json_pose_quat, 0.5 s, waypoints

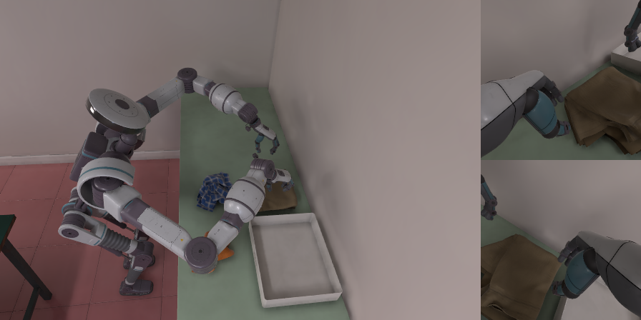R 840 -119 205, 0 15 -99, 99 13 2, 51, tips 21 22 153, 30 94 155, 6 94 154. L 838 167 197, -1 -11 -99, -99 14 0, 52, tips 21 -22 153, 30 -94 155, 6 -94 155. Base. Camera 450 -1121 1371, 14 71 -69, 99 -13 6
{"right": {"position": [0.840, -0.119, 0.205], "rotation": [0.051, -0.656, -0.751, -0.055], "gripper": 0.051, "thumb": [0.021, 0.022, 0.153], "index": [0.030, 0.094, 0.155], "middle": [0.006, 0.094, 0.154]}, "left": {"position": [0.838, 0.167, 0.197], "rotation": [0.040, 0.656, -0.753, 0.038], "gripper": 0.052, "thumb": [0.021, -0.022, 0.153], "index": [0.030, -0.094, 0.155], "middle": [0.006, -0.094, 0.155]}, "base": [0.000, 0.000, 0.000]}

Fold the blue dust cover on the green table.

{"right": {"position": [0.698, -0.169, 0.225], "rotation": [0.001, -0.641, -0.767, -0.004], "thumb": [0.022, 0.023, 0.153]}, "left": {"position": [0.698, 0.207, 0.219], "rotation": [0.006, 0.641, -0.768, 0.003], "gripper": 0.051, "index": [0.030, -0.094, 0.154]}}
